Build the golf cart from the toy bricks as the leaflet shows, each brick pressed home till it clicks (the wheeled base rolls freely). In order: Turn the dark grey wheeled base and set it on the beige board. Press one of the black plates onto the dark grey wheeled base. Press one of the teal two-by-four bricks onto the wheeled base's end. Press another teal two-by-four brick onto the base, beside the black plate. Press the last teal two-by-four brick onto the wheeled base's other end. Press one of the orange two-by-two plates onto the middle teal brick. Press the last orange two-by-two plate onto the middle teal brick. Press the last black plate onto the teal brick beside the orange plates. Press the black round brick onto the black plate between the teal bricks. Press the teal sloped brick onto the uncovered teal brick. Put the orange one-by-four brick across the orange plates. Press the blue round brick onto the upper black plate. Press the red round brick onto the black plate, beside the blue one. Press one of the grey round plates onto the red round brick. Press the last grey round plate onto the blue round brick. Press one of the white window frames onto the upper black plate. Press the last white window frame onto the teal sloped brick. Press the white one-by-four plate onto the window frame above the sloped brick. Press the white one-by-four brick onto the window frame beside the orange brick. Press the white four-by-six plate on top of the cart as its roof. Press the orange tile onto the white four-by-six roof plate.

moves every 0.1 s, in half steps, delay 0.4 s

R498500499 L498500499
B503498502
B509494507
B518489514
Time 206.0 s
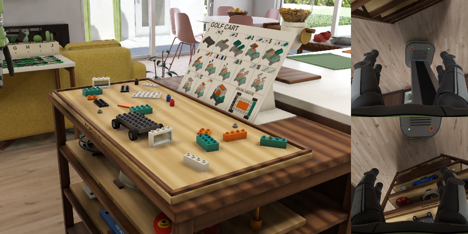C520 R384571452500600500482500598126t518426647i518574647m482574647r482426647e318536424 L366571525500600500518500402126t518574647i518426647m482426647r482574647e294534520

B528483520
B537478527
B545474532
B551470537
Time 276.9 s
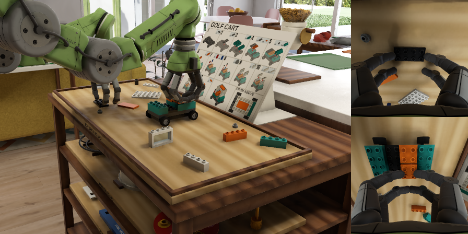C520 R503583511500600500583500556016t519484631i518516632m482506630r482494630e452543457 L440596551500600500451500587054t518535635i518465635m482465635r482536635e375550511

R494528495
R494528495t500508497i500486494
hold
hold
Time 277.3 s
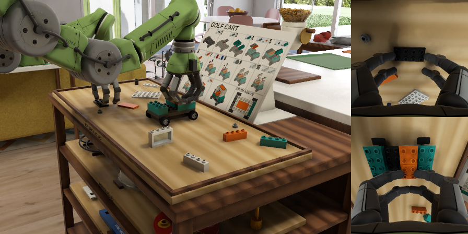C520 R503584511501600501583499556016t519483630i518516631m482506630r482494630e452544457 L439596551500600500451500587054t518535635i518465635m482465635r482536635e376550511

R496518496t500506499i500489497m500493496r500507496 L503502500t500499498i500503496m500503496r500497496
R497512497t500502500i500496500m500498499r500502499 L501504499t500492496i500509496m500508495r500492495
R499506499t500499500i500500501m500501500r500499500 L500504500t500489496i500512496m500512496r500488496
R499500499i500501500 L499504499t500493499i500507499m500511498r500489498
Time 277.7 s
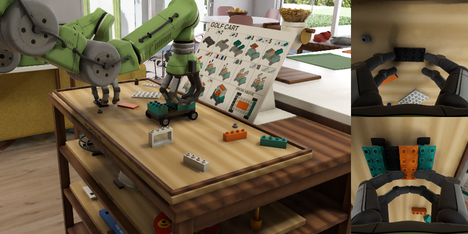C520 R503585511501600502583498556017t519483629i518516629m482506630r482494630e452544456 L439596551500600500451500587054t518535635i518465635m482465635r482536635e376550511

Rt500498500i500503500m500502500r500498500 L499504499t500504503i500498500m500506500r500494500
R499496499t500497500i500504501m500502500r500498500 L499506499m500505500r500495500
R499486499t500494500i500508501m500507500r500493500 Lt500501500i500501499m500502499r500498499
R501474499500498500500t500493501i500509501m500514500r500486500 Lt500497499i500507498m500506497r500494497
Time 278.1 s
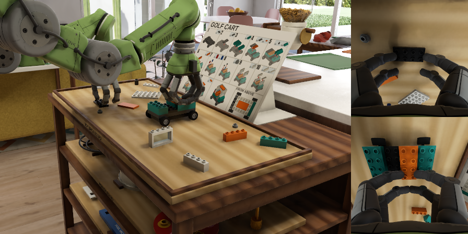C520 R503585511500600501583499556017t519483629i518516629m482506630r482493630e452544457 L440596551500600500451500587046t518531632i518469632m482471631r482529631e376550511

R514470491500492500500t500497501i500505500m500513500 L497500497t500494498i500512496m500509495r500491495
R529472480500480500500t500500501i500501500 L499492499t500493498i500512496m500509495r500491495
R554480462500454500500t500502501i500498500 L500474497t500492497i500513495m500508497r500492497
R573488447500430500500 L504456496t500490494i500513494m500505499
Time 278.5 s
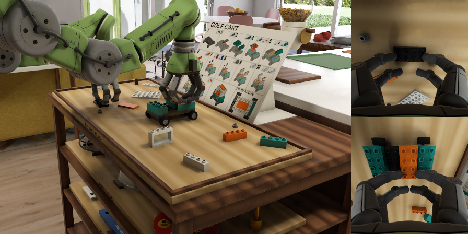C520 R503584511500600500583500556024t519479629i518519630m482509630r482490630e452543457 L440596551500600501451499587048t519532633i518468632m482479631r482522631e376550511

R581494441500412500500 L526444486r500497500
R582496443500402500500m500501500 L553444478500498500500t500491495
R578498447500398500500 L577458470
R576496450500396497500 L588476464499498501500
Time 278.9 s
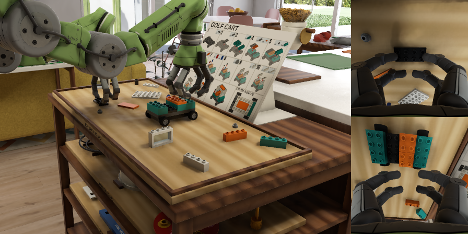C520 R509578507500600500572500570031t519477630i518524630m482521630r482478630e455539456 L440594551500600500451500587047t519532633i518469631m482488626r482512626e376549511

R573496450500396497500 L592486462
R571496449501398499500 L592488462499498499500
R574496446500398500500 L592486462500498497500
R578496444500398497500 L592486462500496497500
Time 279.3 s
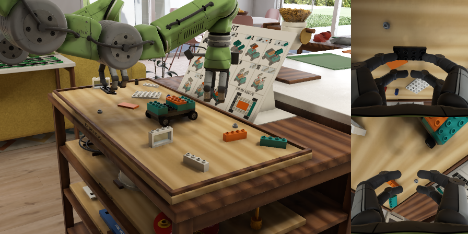C520 R527578495499600500511500599029t519477631i518523630m482522630r482478630e465533453 L450584547500600501450500587046t519531631i518469631m482490626r482510626e384544513

R581496444500406497500 L592488462
R578502447500422497500 L592488465500498497500
R559510459500448497500 L593488463500498497500
R534518474500472497500 L590488464500498497500
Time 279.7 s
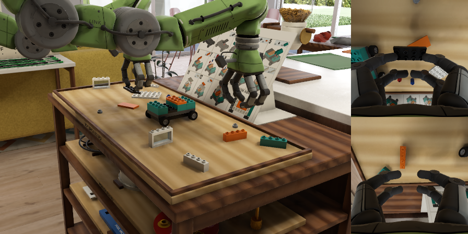C520 R545577483499600500432499574029t519477631i518523630m482523630r482478630e478522449 L472581538499600500448499586046t519531631i518469631m482490626r482510626e404539516

R512514490500488497500 L586490465500498497500
L578494468
L556504478
L531512487
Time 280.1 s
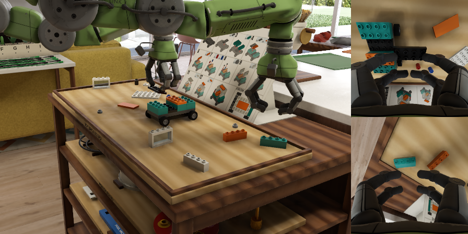C520 R559579474499600500406499535029t519477631i518523630m482523630r482478630e487514446 L490579531499600500447499585046t519531631i518469631m482490626r482510626e417535515

L511510497
hold
Lt500493497i500512495m500498501r500502501
L496500502t500495498i500508497m500495503r500505503
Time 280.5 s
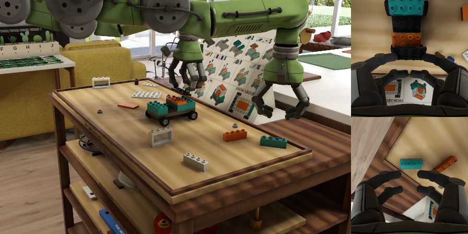C520 R561581473500600500404500530029t519477631i518523630m482523630r482478630e488513446 L507579525498600500446499584046t519531631i518469631m482490626r482510626e431526513

Lt500496499i500507498m500494503r500506503
hold
R493496499
L494498503
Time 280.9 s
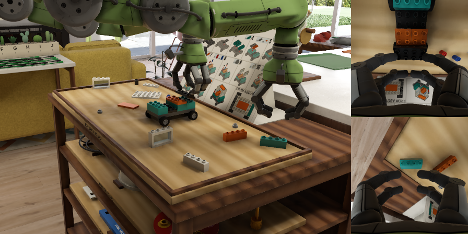C520 R561581473500600500405500530029t519477631i518523630m482523630r482478630e488513446 L509580524500600500446500584046t519532631i518469631m482490626r482510626e432526513

hold
R494496500500500500500
hold
hold
